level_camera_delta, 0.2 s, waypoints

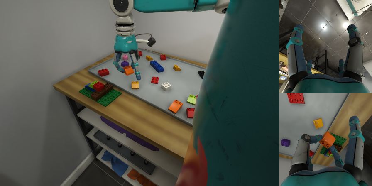R -46 261 460, 0 100 0, -83 0 -55, 25, tips 0 -19 122, 77 0 122, 0 20 122, -82 0 120. L -295 189 -511, 0 100 0, 53 0 85, 126, tips 0 73 123, 73 0 123, 0 -73 123, -73 0 123. Base. Head -58 40. Camera 374, 0 64 77, 100 0 0

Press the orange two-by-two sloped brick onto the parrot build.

R443507484500475501485t500523486i501500499m500468479r497500498 L500500500500500500500 B500500500
